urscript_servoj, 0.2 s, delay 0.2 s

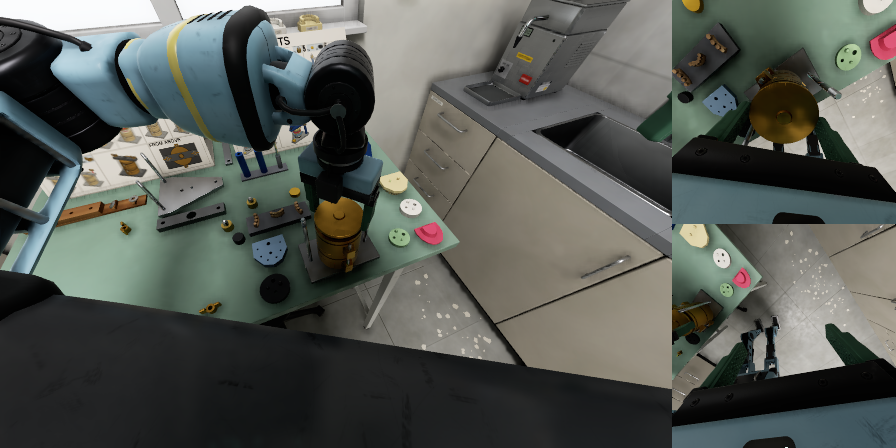R joints 10 136 35 105 137 -91 35, 395 -308 1233, 0 0 -100, 0 -100 0, 110. L joints 124 21 -92 108 -80 89 69, 420 40 1026, 0 0 -100, -30 -95 0, 91. Torso joints 439. Base. Head 8 54. Camera 168 10 1341, 58 8 -81, 14 -99 0
servoj([0.1792, 2.3755, 0.6109, 1.8358, 2.3948, -1.5862, 0.6196]) # right
rq_move(0) # right
servoj([2.1588, 0.3715, -1.5996, 1.8779, -1.3946, 1.5542, 1.1963]) # left
rq_move(45) # left
set_torso([0.439])
set_base([0.000, 0.000, 0.0000])
set_head([0.1407, 0.9408])

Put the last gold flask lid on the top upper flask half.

servoj([2.1404, 0.3748, -1.6131, 1.8911, -1.4169, 1.5388, 1.2017]) # left
rq_move(66) # left
set_head([0.1379, 0.9404])
